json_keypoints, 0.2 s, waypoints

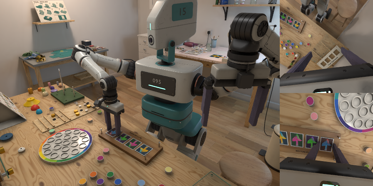R 358 -121 33, 0 0 -100, -5 -100 0, 55. L 383 394 298, 0 -1 -100, -59 81 -1, 128. Base. Camera 907 479 617, -71 -55 -43, -60 80 -3
{"right": {"points": [358.2, -121.1, 152.8, 359.8, -84.0, 32.7, 355.8, -158.6, 32.9]}, "left": {"points": [383.0, 395.2, 418.1, 339.2, 453.9, 297.6, 426.4, 334.4, 298.6]}, "base": [0.0, 0.0, 0.000]}

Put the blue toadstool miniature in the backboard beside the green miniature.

{"right": {"points": [358.3, -121.1, 149.5, 359.6, -88.4, 29.4, 356.1, -154.1, 29.6]}, "left": {"points": [382.9, 395.3, 418.0, 339.1, 454.1, 297.5, 426.3, 334.5, 298.4]}}
